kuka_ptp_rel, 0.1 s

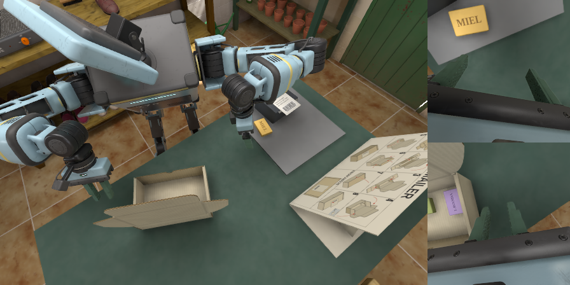R joints 152 47 -96 123 -91 87 -100, 494 -186 119, 43 -2 -90, -6 -100 -1, 31. L joints 153 64 -94 133 -73 107 -35, 375 304 98, 6 20 -98, 97 -24 1, 102. Torso joints 295. Base. Camera 748 141 734, -49 5 -87, 21 98 -7

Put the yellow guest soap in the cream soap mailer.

R: PTP_REL {A1 -0.02, A2 0.05, A3 -0.01, A4 0.00, A5 -0.01, A6 -0.02, A7 -0.05}
L: PTP_REL {A1 0.03, A2 2.75, A3 -0.03, A4 1.04, A5 0.27, A6 1.03, A7 2.45}
